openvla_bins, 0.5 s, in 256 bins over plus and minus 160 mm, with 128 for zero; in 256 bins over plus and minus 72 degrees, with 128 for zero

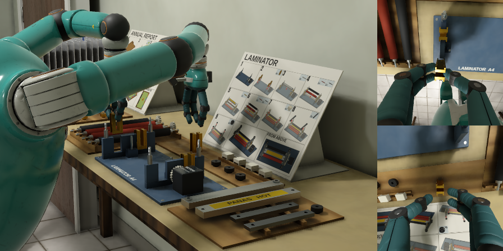R 23 -17 1756, 2 97 25, -43 -21 88, 28, tips 0 -23 145, 12 22 147, -12 22 146. L -196 -30 1693, -2 96 27, 48 25 -84, 13, tips 0 14 145, 12 -15 146, -12 -15 146. Base. Camera 1308, 0 -97 -24

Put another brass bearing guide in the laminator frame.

128 128 128 128 128 128 57 128 128 128 128 128 128 128 128 128 130 133 128 127 126 127 0 128 128 128 128 128 128 128 128 128 128 128 128
